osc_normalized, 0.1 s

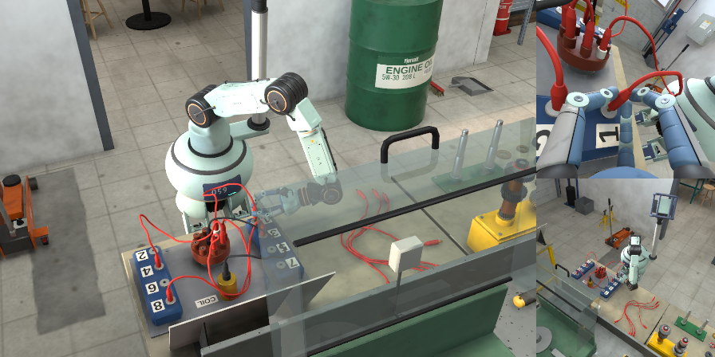R 316 34 111, -33 -91 -26, -94 34 -1, 11, tips 0 -19 146, 10 6 145, -8 6 143. Base. Camera 1617 -423 1280, -74 29 -60, 38 92 -3

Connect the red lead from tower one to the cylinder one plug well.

[0.000, 0.000, 0.000, 0.000, 0.000, 0.000, 1.00, 0.000, 0.000, 0.000, 0.000, 0.000, 0.000, 0.000, 0.000, 0.000, 0.000, 0.000, 0.000]
